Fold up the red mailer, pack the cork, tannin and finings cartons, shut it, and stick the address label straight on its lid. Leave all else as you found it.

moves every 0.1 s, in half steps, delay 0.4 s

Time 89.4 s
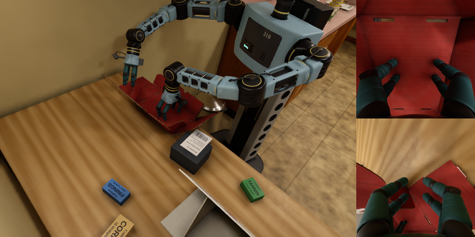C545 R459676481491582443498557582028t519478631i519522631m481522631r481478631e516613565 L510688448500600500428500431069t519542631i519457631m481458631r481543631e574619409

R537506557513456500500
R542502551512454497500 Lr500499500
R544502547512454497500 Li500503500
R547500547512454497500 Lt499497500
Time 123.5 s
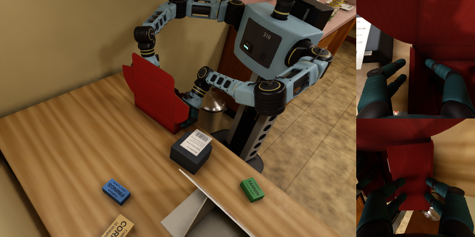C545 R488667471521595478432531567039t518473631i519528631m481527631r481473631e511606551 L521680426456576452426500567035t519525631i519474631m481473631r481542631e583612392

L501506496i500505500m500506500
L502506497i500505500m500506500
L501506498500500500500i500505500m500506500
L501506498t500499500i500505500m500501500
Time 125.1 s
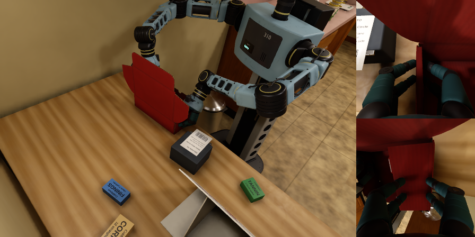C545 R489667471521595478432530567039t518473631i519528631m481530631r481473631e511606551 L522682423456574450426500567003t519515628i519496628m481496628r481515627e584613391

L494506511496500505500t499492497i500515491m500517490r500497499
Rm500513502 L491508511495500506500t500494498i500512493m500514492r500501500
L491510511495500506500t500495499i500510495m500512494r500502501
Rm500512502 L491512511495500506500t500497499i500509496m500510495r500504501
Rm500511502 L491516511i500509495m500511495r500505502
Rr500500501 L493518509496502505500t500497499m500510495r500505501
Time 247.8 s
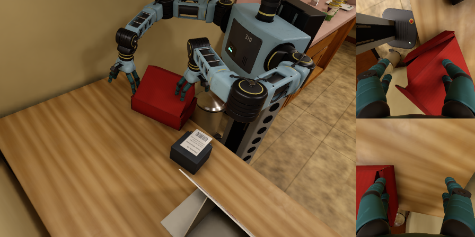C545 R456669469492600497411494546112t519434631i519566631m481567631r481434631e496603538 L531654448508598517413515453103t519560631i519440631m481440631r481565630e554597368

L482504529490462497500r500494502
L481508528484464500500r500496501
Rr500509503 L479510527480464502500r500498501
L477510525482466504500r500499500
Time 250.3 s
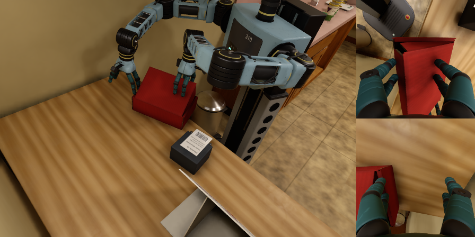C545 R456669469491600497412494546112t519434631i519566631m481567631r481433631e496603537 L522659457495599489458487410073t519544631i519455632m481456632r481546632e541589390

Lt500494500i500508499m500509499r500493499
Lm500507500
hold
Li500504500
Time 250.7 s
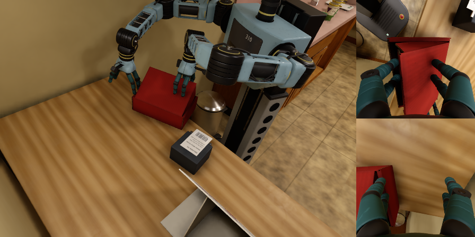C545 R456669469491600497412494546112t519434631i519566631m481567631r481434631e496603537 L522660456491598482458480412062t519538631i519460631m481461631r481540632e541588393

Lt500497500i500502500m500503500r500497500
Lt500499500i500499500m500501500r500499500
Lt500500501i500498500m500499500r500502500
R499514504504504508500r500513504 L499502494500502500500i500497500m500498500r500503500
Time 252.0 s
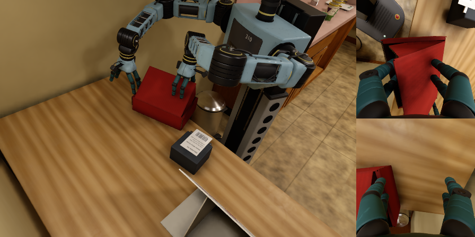C545 R457669470491600497416494554112t519434631i519566631m481567631r481433631e496603539 L520660451489598482450479416064t519539631i519458631m481460631r481540631e542587389

R508512516505528507500 L477502454497528500500i500503500
R509514515503528505500 L477502459499526502500i500504500
R509514515503526505500 L477502464500524500500m500501500
R509514512505522507500r500515505e500496503 L479502468500522500500i500505501r500499500
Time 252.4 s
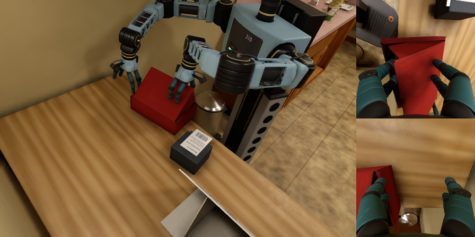C545 R458669473491600500426494567112t519434631i519566631m481567631r481434631e497603541 L518660443486598484437479425068t519541631i519457631m481458631r481541631e546587381

R505512509506518505500 L481502475500516500500
R504512508506514505500 L486500482499512502500
Li500505500
hold
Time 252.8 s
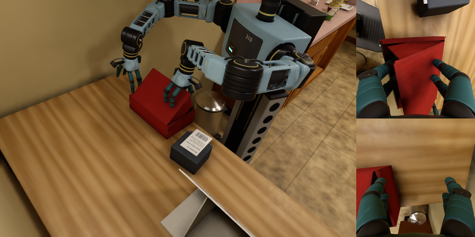C545 R460669475491600501438494578112t519434631i519566631m481567631r481433631e497603543 L514660436484598486426479436068t519541631i519457631m481458631r481542631e550587375

Rr500516505 L498502499i500505500
Li500505500
hold
Li500505500
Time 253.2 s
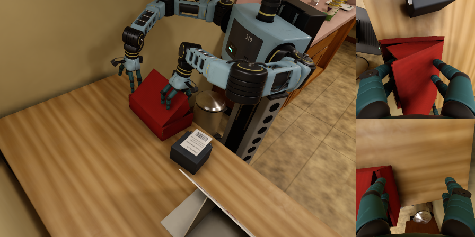C545 R461669476491600501445494583112t519434631i519566631m481567631r481433631e498602544 L512660433483598488421479443067t519541631i519458631m481458631r481541631e551587372

L502504504499496502500r500499500
L507508508496490505500i500505500
L510514510495490506500
L511518511494494508500
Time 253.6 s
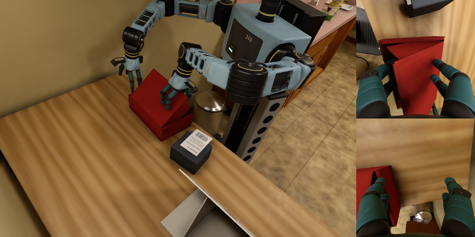C545 R461669476491600501445494583112t519434631i519566631m481567631r481433631e498602544 L511660433483598487421479443066t519541631i519459631m481458631r481541631e551587372

L511520511493498509500r500497500
Rr500517505 L513522510493500509500t500497500
L513524510493500509500r500495501
L511524509493500509500t500495500
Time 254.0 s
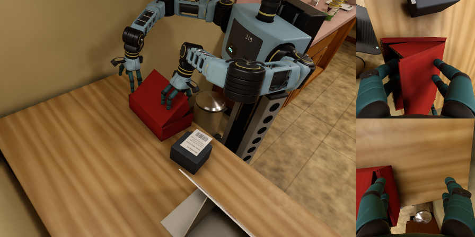C545 R461669476491600501445494583112t519434631i519566631m481567631r481433631e498602544 L512661434481597484424475440067t519543631i519460631m481458631r481543631e550587374

L509518507494500508500r500493501
L506512505t500494500
Lt500493500r500492500
Lr500491500
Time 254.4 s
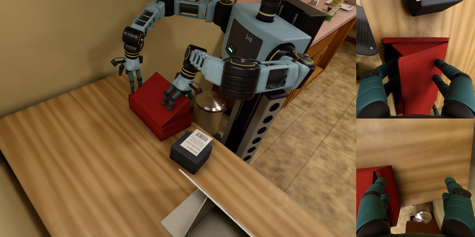C545 R461669476491600501445494583112t519434631i519566631m481567631r481434631e498602544 L514664435474594479426467441069t519544631i519459631m481458631r481544631e548587377

Lt500492500
Rr500517505 Lt500496501i500499500m500496501r500494501
L505502504507500491500t500505501i500490500m500487500r500504501
L508502506515500481500t500507501i500488500r500506501
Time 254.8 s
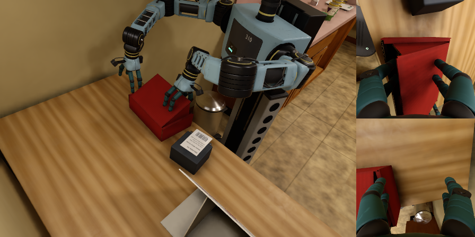C545 R461669476491600501445494583112t519434631i519566631m481567631r481434631e498602544 L514666435471593477428463442068t519544631i519459631m481458631r481544631e547588379

L508504506521500473500t499507501i500489500m500492500r500506501
L508508506522500472500t499506500r500505500e512514479
L506508505521500473500i500496500m500499500r500503500
L505506507519500476500t500501500i500502500m500502500r500499500
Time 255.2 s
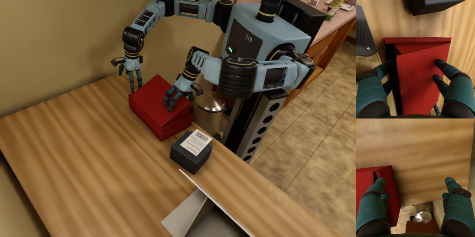C545 R461669476491600501445494583112t519434631i519566631m481567631r481434631e498602544 L515666436475595480426468441082t519548632i519450631m481451631r481548632e547588378

L503506505516500480500t501494500i500511501m500510501r500491501
Rr500518505 L505504504514500483500t501492500i500513501m500511501r500488501
L505506504511500486500t500492501i500512501m500511501r500487501
L508506506510500487500t500492500i500510500m500509500r500486500
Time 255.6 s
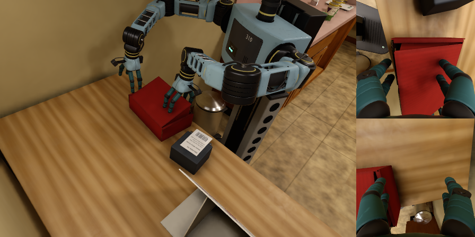C545 R461669476491600501445494583112t519434631i519566631m481567631r481434631e498602544 L517666437488599490423484438094t518554632i519444631m481446631r481554632e549590375

L506510505
L503512502t500499500i500499500m500499500r500496500
L502516501501500498500t500496499i500502499m500503499r500492499
L502518501500500500500t500505500i500493500m500493500r500503500
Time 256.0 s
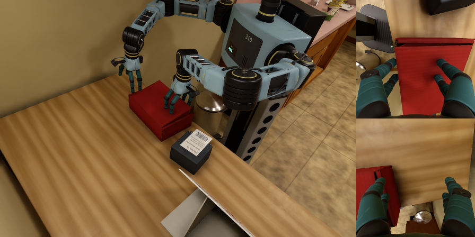C545 R461669476491600501445494583112t519434631i519566631m481567631r481434631e498602544 L517667438497600497422496437075t519548632i519457632m481457632r481548632e550592373

L502520501499500502500i500492500m500492500r500505500
L502520501498500503500t500507500i500491500m500491500r500507500
L499516502498500503500m500494499
Lt500503500i500496499m500496499r500506500
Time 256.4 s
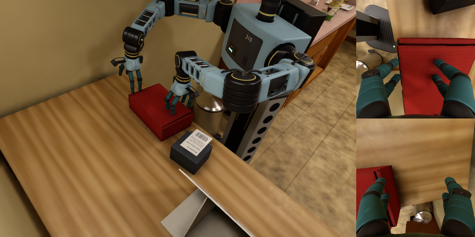C545 R461669476491600501445494583112t519434631i519566631m481567631r481434631e498602544 L518669438499600499422499437069t519544631i519459632m481460632r481543631e550594373

hold
Lm500498500r500506500
Li500499500
Rr500517505 Lt500502500i500499500
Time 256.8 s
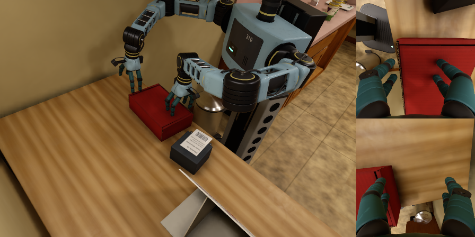C545 R462669476491600501445494583112t519434631i519566631m481567631r481434631e498602544 L518671439496600497422495437082t519549631i519451632m481451632r481546631e550594373

Lm500499500
L497508498
R496500505 L497494498
R496478505 L497472498t500502500
R499472504 L491460483
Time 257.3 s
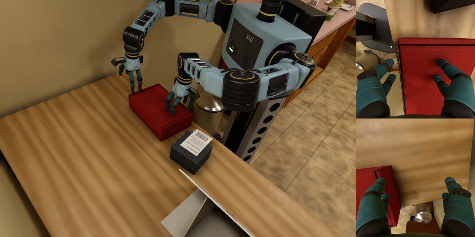C545 R462669476491600501445494583112t519434631i519566631m481567631r481434631e498602543 L518671439495600497422494437085t519550632i519449631m481448631r481546631e549594373

R502476504r500511503 L485460460502500497500t500502500i500498500m500499500r500503500
Rr500492498 L476474433504500495500
Rr500486496 L470484418504500495500
R502500497r500486496 L475494432504498495500
L485498460
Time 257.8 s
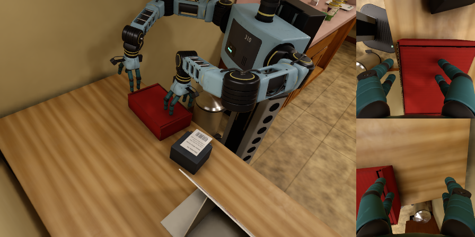C545 R460667476490599503445492583112t519434631i519566631m481567631r481447635e498601544 L517667438497600498422496437087t519552632i519449631m481448631r481551631e550593372

Rr500496498
L501498498
hold
hold
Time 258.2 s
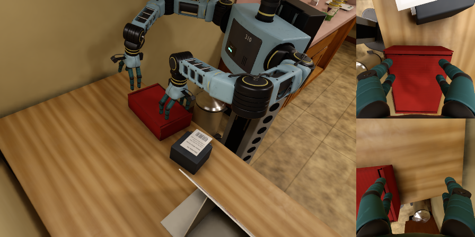C545 R461665476489599504446491583112t519434631i519566631m481567631r481438633e498600544 L512664426500600500422500437090t519553632i519447631m481448632r481553631e556592365

hold
hold
R500500500 L504500498
hold
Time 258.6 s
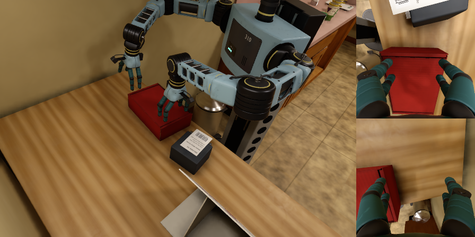C545 R461665476489599504446491583112t519434631i519566631m481567631r481434631e498600544 L512664424500600500423500437090t519553632i519447631m481448632r481553631e557592365

L504500498
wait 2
R501500488503504492500 L501514496500502500500
R499504479507508488500 L499528494
R499512479 L499534494500502500500
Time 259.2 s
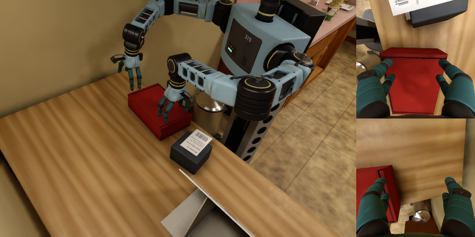C545 R461665476489599504445491583112t519434631i519566631m481567631r481434631e498600544 L512664424500600500423500437090t519553632i519447631m481448632r481553631e557592364

R500520487502504494500 L500530497
R501522498 L501524498
R502520501500500500500 L504520498
R500518503 L505520497
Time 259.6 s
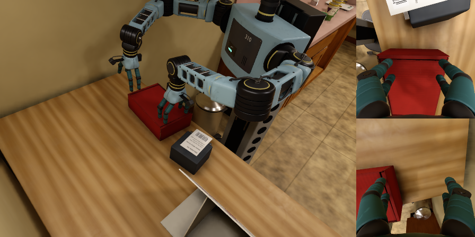C545 R460666474494600507447491585112t519434631i519566631m481567631r481434631e497601540 L512667423500600500422500437090t519553632i519447631m481448632r481553631e557593364

R498520503t500501500 L504524495t500499500
R498520503 L504524495
Rt500503501 L504524495t500498500
R500516500t500504502r500503502
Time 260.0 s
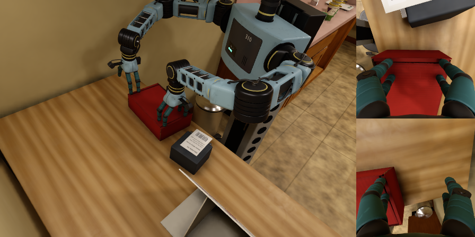C545 R460669473495600507448492585112t519433631i519566631m481567631r481434631e496602538 L512670423500600500422500438091t519554631i519447631m481448632r481553631e557595365

Rt500505502
Rt500506503r500504503 Lt500497500
Rt500506503r500505502
Rt500507503r500505502 Lt500497501
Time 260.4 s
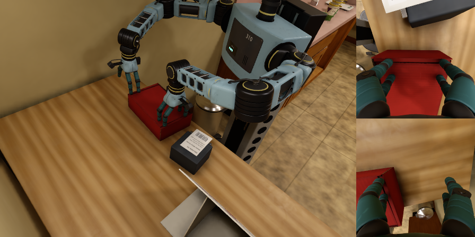C545 R460670474496600504448494585112t519431629i519566631m481567631r481431630e496603538 L512670423500600500422500437091t518554631i519447631m481448632r481553631e557595365

Rr500505502 Li500499501
Rt500507503r500505502
R502510501t500510501i500494500m500494500r500503501 L504518495t500491501i500507501m500505500r500493501
R500484503t500514501i500488500m500488500r500502501 L505492494t500486500i500513500m500511499r500488500
R502454507 L507458491r500487500
R505416522t500513500i500489499m500490499r500501500 L515416484t500487500i500513500m500511499r500488500e526458480
R513394536t500511500i500489500m500490500 L525390479t500487500i500512500m500512500r500488500e535448474
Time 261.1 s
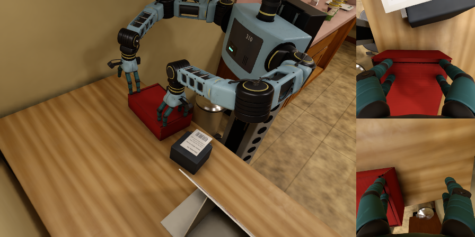C545 R460669474496600503448495585112t519432631i519566631m481567631r481433631e496603538 L512670423500600500422500437090t518554631i519447631m481448632r481553631e557595365

R514416534t500511500i500489500m500489500 L525414481t500488500i500513500m500513500r500488500e532456479
R508456519t500512500i500488500m500489500 Lt500488500i500512500m500512500r500488500e515480491
Rt500512500i500489500m500489500 L504488495t500489500i500512500m500512500r500488500
Rt500512500i500489500m500489500 Lt500495500i500510500m500510500r500490500
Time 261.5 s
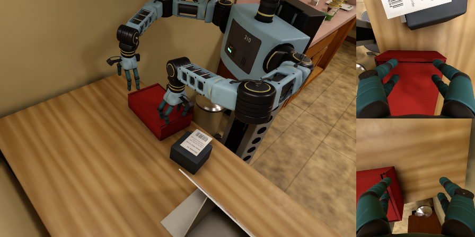C545 R460663475496600506448492585091t519447631i519554631m481555631r481434631e496600540 L512664421500600500422500437065t518540631i519459631m481458631r481541631e559592363

Rt500512500i500488500m500489500 Lt500496500i500505500m500505500r500495500
Rt500511500i500488500m500488500 Lt500499500i500501500m500501500r500499500
Rt500505500i500493500m500488500 Lt500490497i500513496m500513496r500487496
R505498504t500504500i500494500m500494500 L504498501t501500500i500501500m500501500r500499500
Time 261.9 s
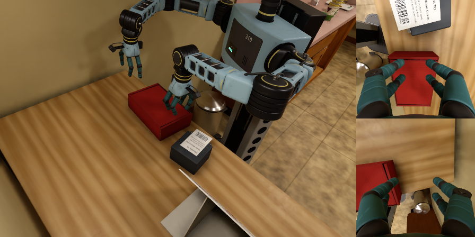C545 R461653479495600507448491585063t519461631i519540631m481542631r481434631e498596544 L515653419500600500422500438037t518525631i519472631m481472631r481528631e563587360

R503498502i500498499m500498499r500502500 Lt500494498i500510497m500510497r500489497
R503498502t500511497i500484496m500485496r500519505 Lt500504502i500496502m500496502r500504502
Rt500501500i500498500m500498500r500505500
Rr500509499 L503498502
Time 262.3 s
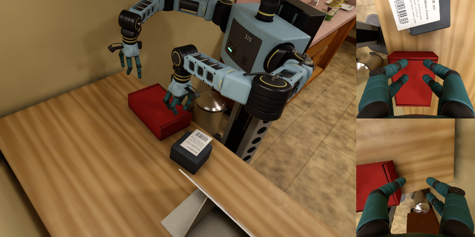C545 R461653479495600507448491585038t519474631i519528631m481529632r481434631e498596544 L515653419500600500422500438025t518520630i519479630m481479630r481521631e563587360

Rt500495501r500505497
Rr500508498 Lr500501500
Rm500501500r500510499 L503500500
Rr500512500
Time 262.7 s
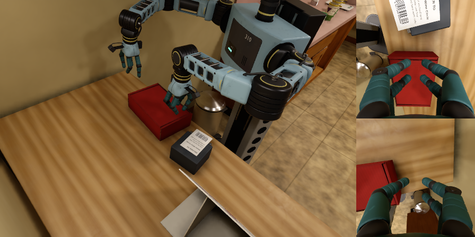C545 R461653479495600507448491585022t519481630i519519630m481520630r481444634e498596544 L515653419500600500422500438022t519520631i519482630m481482630r481518631e563587360

Rr500513500
Rr500513500
Rr500512500
R506498499r500512500
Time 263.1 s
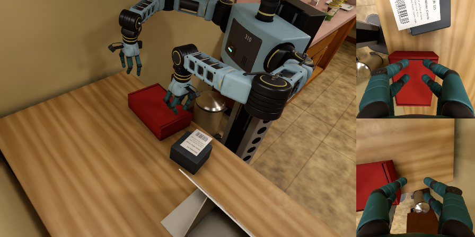C545 R461653479495600507448491585032t519476631i519524631m481524631r481451631e498596544 L515653419500600500422500438025t519521631i519480631m481479631r481521631e563587360

R530494488t500505499i500493498m500492498r500506499
R562486473t500513496i500481493m500480493r500517496
R589480461t500499500i500501500m500501500r500504500
R600478457
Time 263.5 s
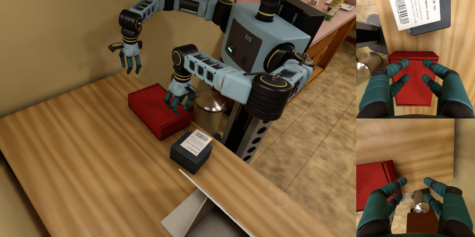C545 R461653479495600507448491585032t519476631i519524631m481524631r481466631e498596544 L515653419500600500422500438025t519521631i519480631m481479631r481521631e563587360

R605480458r500497502
R605480460t500497501
R605480460
R602478461e493484461
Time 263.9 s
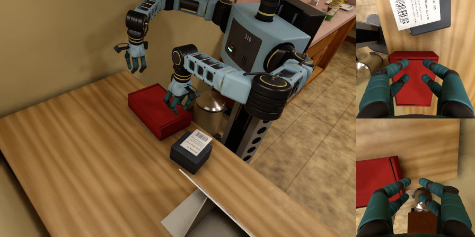C545 R469651476495600507448491585014t519484629i519513628m481513628r481479629e498595544 L515653419500600500422500438025t519521631i519480631m481479631r481521631e563587360

R576484471
R544490483
R517496495
hold
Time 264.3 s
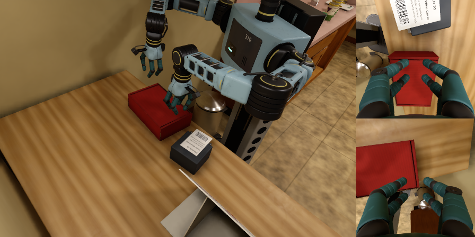C545 R490647468494600507448491585031t519476631i519523631m481523631r481476631e496593539 L515653419500600500422500438025t519521631i519480631m481479631r481521631e563587360

hold
hold
hold
R501500498
